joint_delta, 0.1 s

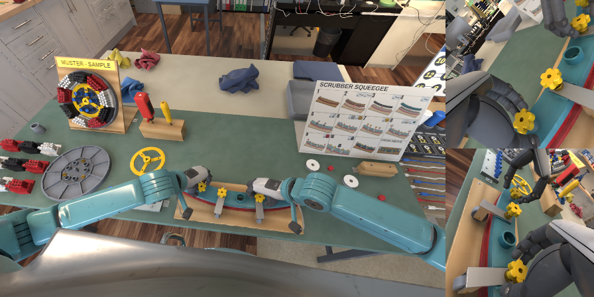R joints 31 43 -70 114 37 -46 6, 327 -82 89, 2 2 -100, 48 88 2, 37, tips 15 21 124, 24 73 125, 6 72 125. L joints 14 41 -57 120 9 -59 40, 338 119 89, 2 -2 -100, -88 46 -3, 36, tips 15 -21 124, 23 -72 125, 6 -72 126. Torso joints 475. Base. Camera 96 10 682, 57 8 -82, 14 -99 0

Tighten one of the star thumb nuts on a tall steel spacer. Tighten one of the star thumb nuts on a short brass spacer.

R638501394417816547148501t500499500i500500500m500500500 L423397548506319338657499t500500500i500500500m500500500 B500500500
